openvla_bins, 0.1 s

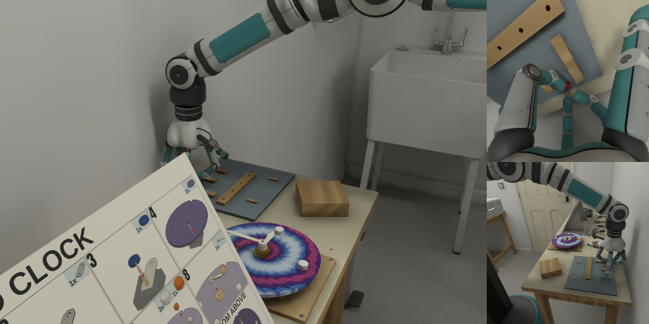R -119 35 1064, -1 90 44, -93 -16 32, 22, tips 0 -19 132, 111 -36 131, 11 15 132, -11 15 132, -111 -36 130. Base. Camera 524, 1 -90 -43

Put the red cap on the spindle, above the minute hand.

128 132 131 128 128 128 35 128 128 128 128 128 128 128 128 128 128 128 128 128 128 128 128 128 128
